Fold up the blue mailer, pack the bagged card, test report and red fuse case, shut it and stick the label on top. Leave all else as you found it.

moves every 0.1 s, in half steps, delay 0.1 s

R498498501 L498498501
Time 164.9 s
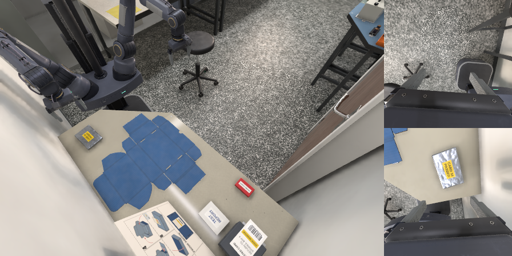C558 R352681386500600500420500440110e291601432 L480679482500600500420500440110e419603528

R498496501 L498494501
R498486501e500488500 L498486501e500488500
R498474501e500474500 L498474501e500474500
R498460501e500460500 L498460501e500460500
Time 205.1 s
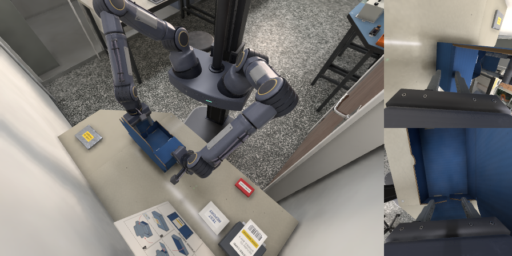C558 R439694371510599490429500429064e426581434 L476693334454577544445436554035e559604342

R504516507 L477514491428476490500
R504516507504498502500 L481516487428480493494
L483518486434486494500
L488522486442490491490
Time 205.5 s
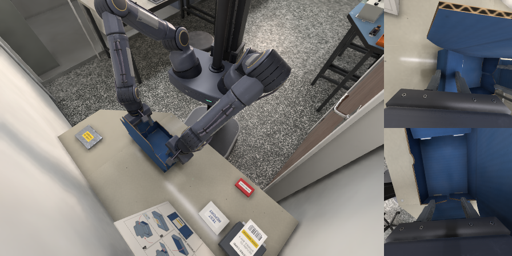C558 R439694371506600493429500429064e428581432 L471696334455590502434466567036e548587354

L491522487449494493490
L491524487451496498490
L494522484461498497475
L497524484476500494500
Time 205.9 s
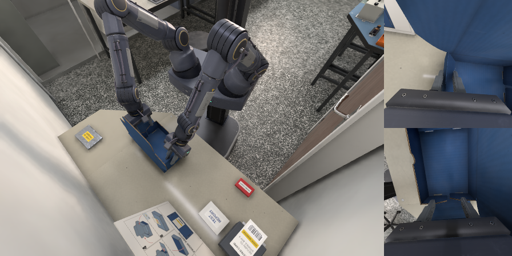C558 R439694372507600494429500429063e428581431 L470699331460585466429495570021e521580376

R504516505 L497526484489500494500
L495528488493500495500
L494528490
L495528491496498495500
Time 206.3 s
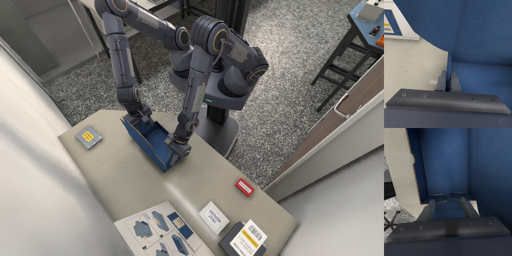C558 R439694372506600494430500429063e428582431 L471701330462582457430504571010e512582383

hold
hold
hold
hold
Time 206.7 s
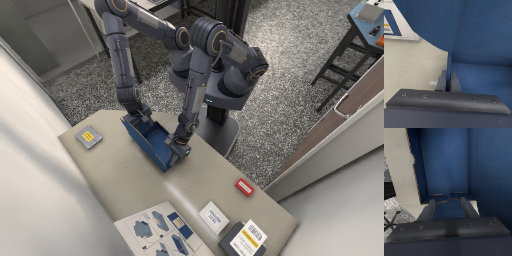C558 R439694372506600494430500429063e428582431 L471701329461581457430504571009e511583382

R504516505500500500507 L496522493496498493507
hold
hold
L498518494498498494507
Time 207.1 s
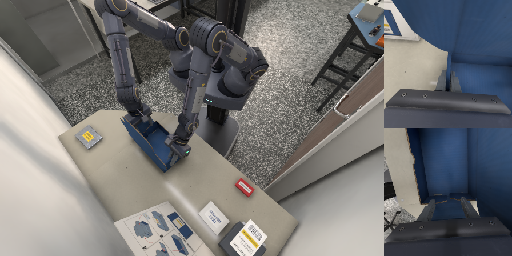C558 R439694372507600493429500429063e427582431 L471702329461581457430505571011e511583383

hold
hold
L499508498
L499514498
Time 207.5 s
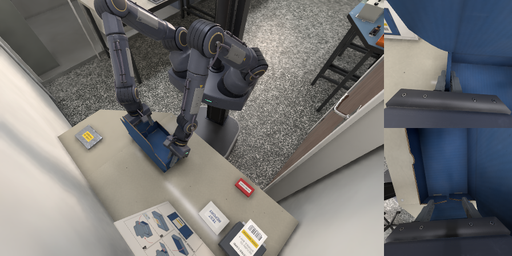C558 R439694371507600493429500429068e428581432 L470703329463582456430506571011e509584383

L499520498
L500524500499498498507
L500526500
L503528500
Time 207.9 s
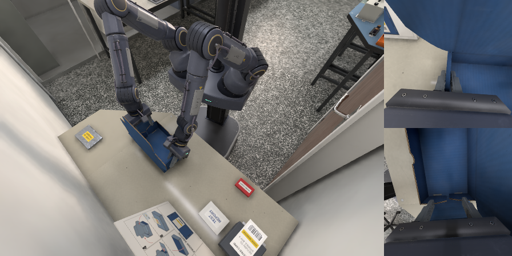C558 R439694371507600493429500429068e428581431 L470704328462582457430505571012e509585382

R505516506 L503528500
L503528500
L503532500
L500534500
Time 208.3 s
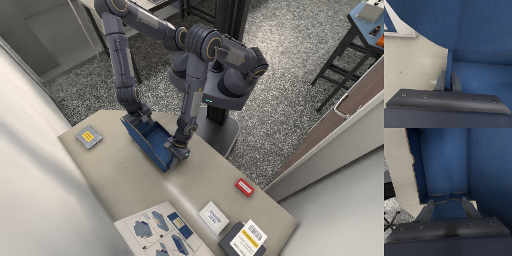C558 R439694371507600493429500429069e428581431 L470706328463582457430505571012e508587381

L500536500496500498507
L500534500
hold
L499524498
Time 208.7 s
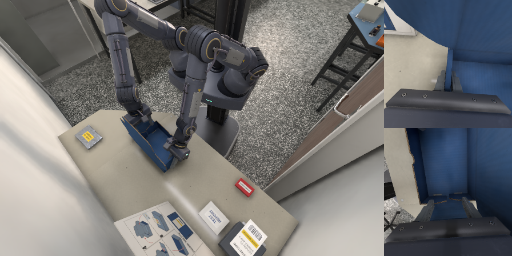C558 R439694371507600493429500429069e427581431 L470707329464583458430506571013e508588381

L499514498
L499510498
hold
hold
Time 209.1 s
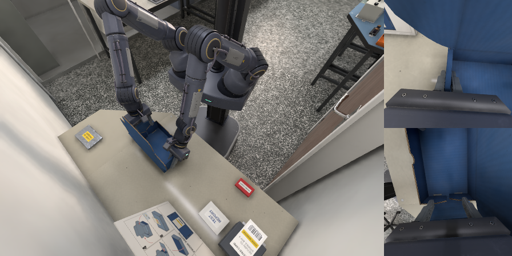C558 R439694371507600493429500429069e428581432 L470707329465583458430506571012e508587381

R509494511
R516470515
R515444521
R505430522500504500497
R499430527503524495500
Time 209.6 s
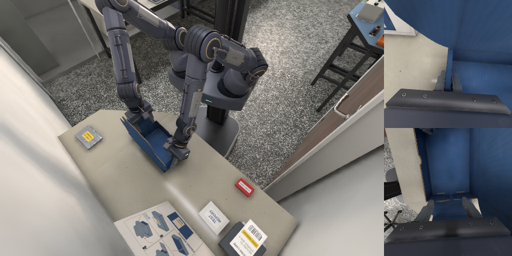C558 R441688374507600494430500429070e429578436 L470707329464583458430506571012e508587382

R495434531504546489500
R483448538504560486500
R470464547504562483497
R459482551504562483500
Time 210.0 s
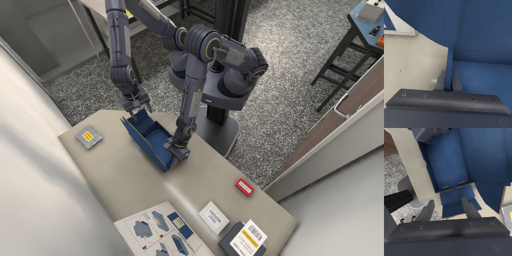C558 R438675381512599493411507455064e432569450 L470707329464583458430506571012e508587382

R452494552504562483497
R450508549504562483500
R451518545505560485497
R455530539504560486500
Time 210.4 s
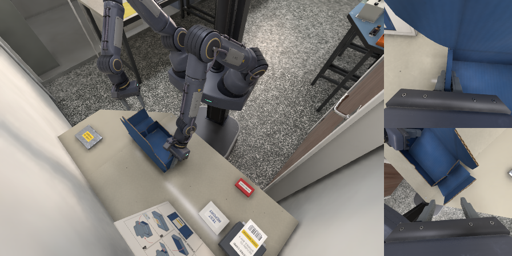C558 R430674390519598489402518493062e432568457 L470707329464583458430506571012e508587382

R459540532504560486497
R464552523503562485500
R472560511504560483497
R483566493505562485500
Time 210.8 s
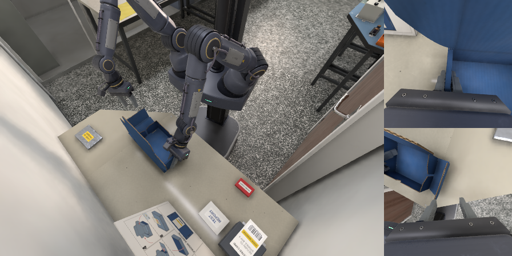C558 R421681397523596483411528535056e428570459 L470707329464583458430506571012e508587382

R495564475504558486497
R505564466502538493500
R508560467500514497497
R507538478
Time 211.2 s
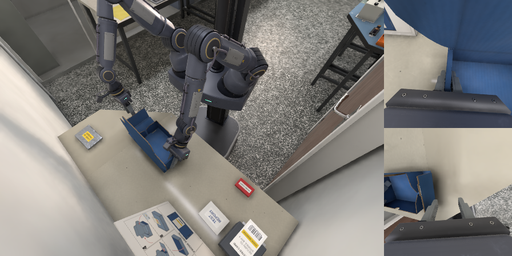C558 R419695393524594476433534566050e422577451 L470707329464583458430506571012e508587382

R503512492500500500497
hold
R503498500498500501497
hold
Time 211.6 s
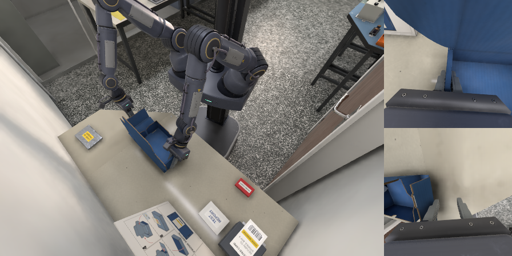C558 R420700390525594476434534567040e419580447 L470707329464583458430506571012e508587382

R501500502500498500497
R501498502
R501498502500500500497
R505498496499502498500
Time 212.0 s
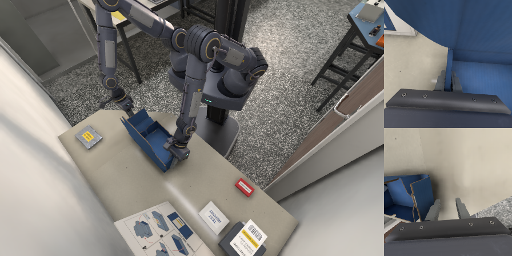C558 R420700390525594476433534566038e419581447 L470707329464583458430506571012e508587382

R521492479489502491500
R541486462482502482500
R550476457476500476500
R553472454474500473500
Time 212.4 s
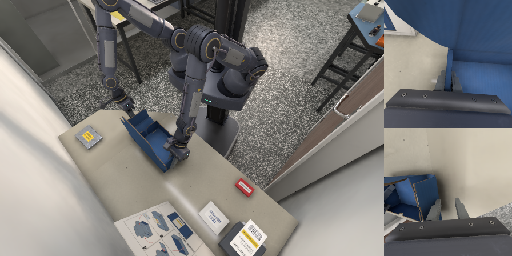C558 R423698387530590470436543564034e417582449 L470707329464583458430506571012e508587382

R555474453476500476500
R556480452480500480500
R559490452488498489500
R552500456496500498500
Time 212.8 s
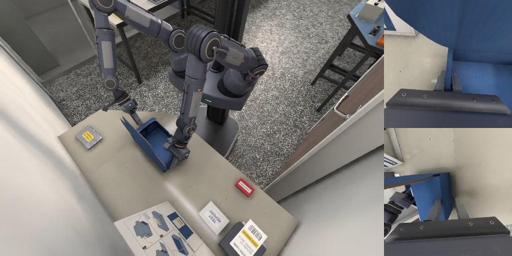C558 R433693377544578456445562556034e411588454 L470707329464583458430506571012e508587382

R531508465503508521500
R510510475506516540500
R497510481507520552500
R490508485506518550500
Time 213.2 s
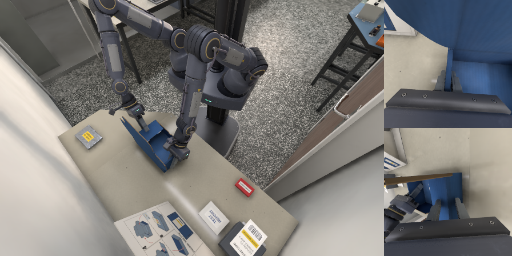C558 R440694370532583454441556559035e417584445 L470707329464583458430506571012e508587382

R488508486504514547500
R490512488504512547494
R489516491506510547500
R488518492509508550490
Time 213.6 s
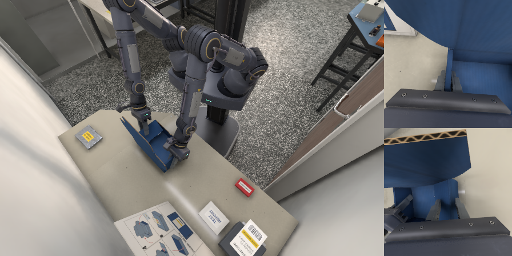C558 R438696367498589455433532567035e441574429 L470707329464583457430506571012e508587382

R485520495506506550481
R483520496503504550500
R489514491500502537500 L500512500494500502500
R491512492e540528473
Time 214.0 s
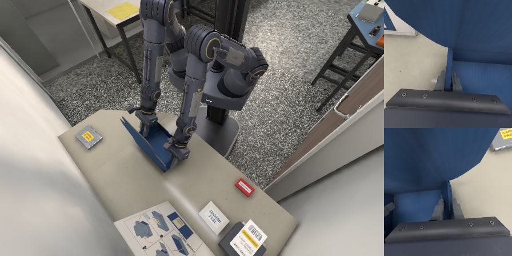C558 R435699366466585460430505571019e476577412 L470707329464583457429506571012e507587382

R493510495498500504500e482508492 L500512500
R495508497498500501490e463500497
R492512499503500503490e482508492
R489520499507500505491e507522481
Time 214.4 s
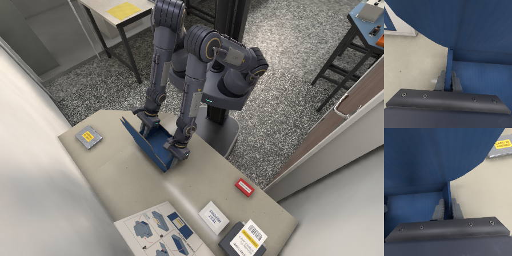C558 R434700366459582460430500571017e480579410 L470707328464583457429506571012e507587382

R487526500508500509492e522530473 L500512500
R489528499507500508494e519532473
R492526499505500503494e510526478
R496520501504500502494e508520485
